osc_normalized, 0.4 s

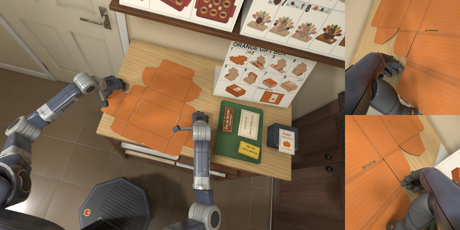R 631 -189 929, -1 -16 -99, 92 39 -8, 79, tips 15 0 125, 21 93 126, 4 94 125, -12 95 122, -28 96 107. L 583 253 929, 0 16 -99, -88 46 8, 79, tips 15 0 124, 21 -93 125, 4 -94 125, -12 -95 122, -28 -94 107. Base. Camera 269 -149 1876, 35 9 -93, 47 -88 9

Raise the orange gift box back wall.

[-0.222, 0.014, 0.000, 0.004, -0.003, 0.067, -0.61, 0.000, 0.000, 0.000, -0.006, -0.003, -0.003, 0.000, 0.000, 0.000, 0.000, 0.000, 0.000, 0.000, 0.000, 0.000, -0.096, 0.038, 0.000, -0.002, 0.005, -0.014, -0.62, 0.000, 0.000, 0.000, 0.000, -0.007, 0.004, 0.000, 0.000, 0.000, 0.000, 0.000, 0.000, 0.000, 0.000, 0.000, 0.000, 0.000, 0.000]
